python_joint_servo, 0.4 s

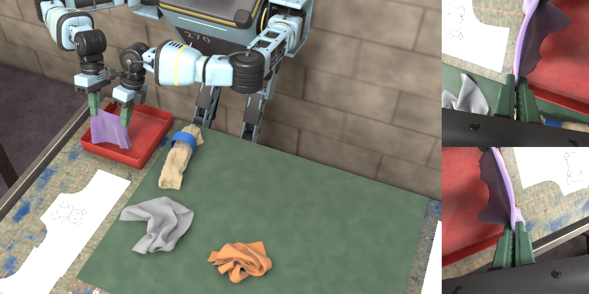R joints 125 45 -86 111 80 -81 -23, 549 -172 1008, 39 12 -91, 92 -2 39, 3. L joints 129 6 -92 87 80 -81 -8, 549 -65 1005, 38 -11 -92, -92 0 -38, 5. Torso joints 393. Base. Camera 1405 711 2158, -58 -31 -75, -44 90 -3
right.servo_j([2.184, 0.782, -1.503, 1.939, 1.392, -1.415, -0.399])
right.gripper.move(0.003)
left.servo_j([2.259, 0.101, -1.601, 1.521, 1.397, -1.408, -0.147])
left.gripper.move(0.005)
torso.move(0.393)
base.move(0.000, 0.000, 0.000)

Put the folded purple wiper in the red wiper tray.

right.servo_j([2.148, 0.822, -1.535, 2.023, 1.261, -1.372, -0.341])
right.gripper.move(0.000)
left.servo_j([2.250, 0.081, -1.658, 1.568, 1.306, -1.373, -0.062])
left.gripper.move(0.007)
